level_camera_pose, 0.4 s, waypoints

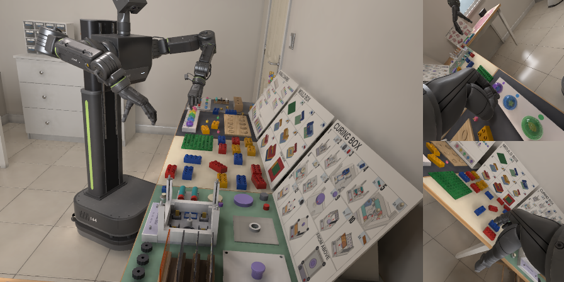R -219 348 1033, 0 100 0, 100 0 6, 81, tips 13 -10 103, 18 89 104, 3 90 105, -11 90 102, -24 88 86. L -62 426 1502, 1 100 0, 25 0 97, 0, tips 18 -37 68, 15 -40 104, 5 -37 63, -9 -34 56, -18 -32 50. Base. Camera 515, 3 36 93, 100 -8 0
R445587508500600500600500506081t500500500i500500500m500500500r500500500l500500500 L484607626501600500525500597000t500500500i500500500m500500500r500500500l500500500 B500500500

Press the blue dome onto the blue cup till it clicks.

L484612626500600499525501597000t501500501i500499501r500501500
